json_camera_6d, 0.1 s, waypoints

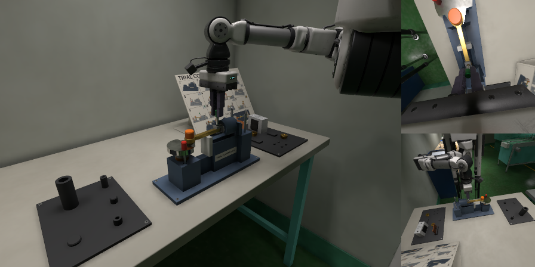R 51 -65 666, 2 93 37, -65 -27 71, 13. Base. Camera 382, -2 -93 -38
{"arm": {"position": [0.051, -0.065, 0.666], "rotation": [-0.763, 0.258, -0.592, -0.645, -0.273, 0.714], "gripper": 0.013}, "base": [0.000, 0.000, 0.000]}

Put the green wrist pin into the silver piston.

{"arm": {"position": [0.051, -0.049, 0.672], "rotation": [-0.759, 0.259, -0.598, -0.651, -0.277, 0.706], "gripper": 0.000}, "base": [-0.001, 0.000, 0.000]}
